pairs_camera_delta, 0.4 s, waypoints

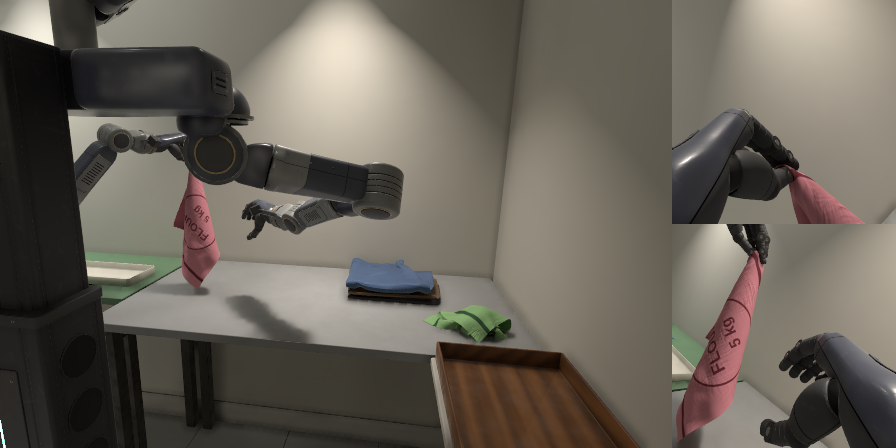R -263 6 1121, -61 56 55, -27 -81 53, 59, tips 15 10 124, 21 84 125, 4 83 125, -13 84 122, -28 86 109. L -446 -198 1178, 38 58 73, -40 81 -43, 0, tips 14 -42 124, 22 -49 125, 6 -48 126, -13 -47 122, -28 -49 109. Base. Camera 1259, 2 -98 -21

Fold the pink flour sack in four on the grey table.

R: position x=-2 y=+16 z=-1 rotation rx=-1.3 ry=-0.7 rz=+0.8 grip=+1 thumb thumb_x=+0 thumb_y=+0 thumb_z=+0 index index_x=+0 index_y=+0 index_z=+0 middle middle_x=+0 middle_y=+0 middle_z=+0 ring ring_x=+0 ring_y=+0 ring_z=+0 little little_x=+0 little_y=+0 little_z=+0 | L: position x=+0 y=+0 z=+0 rotation rx=+0.0 ry=+0.0 rz=+0.0 grip=+1 thumb thumb_x=+6 thumb_y=-36 thumb_z=-21 index index_x=-4 index_y=+22 index_z=-11 middle middle_x=-1 middle_y=+11 middle_z=-6 ring ring_x=+0 ring_y=+0 ring_z=+0 little little_x=+0 little_y=+0 little_z=+0 | base forward=+0 left=+0 turn_left=+0.0
